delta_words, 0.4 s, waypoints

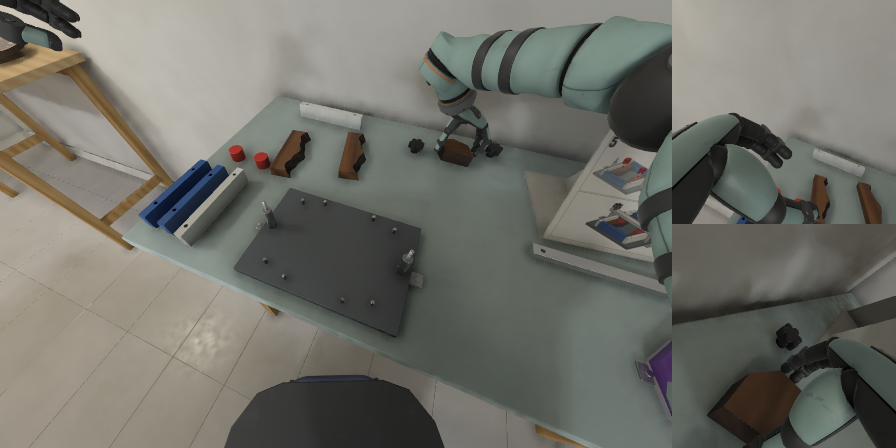R 289 338 455, 0 100 0, 100 0 -9, 73, tips 12 -4 105, 18 82 105, 3 82 106. L -251 67 258, 76 58 30, 36 0 -93, 45, tips 13 -10 104, 17 -68 105, 3 -69 105. Base. Camera 368, 1 82 57, 100 -1 0

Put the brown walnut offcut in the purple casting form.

R down 1 close 21t500511500i500488500m501489500 L right 0 close 1t500500500i500500500m500500500 B500500500
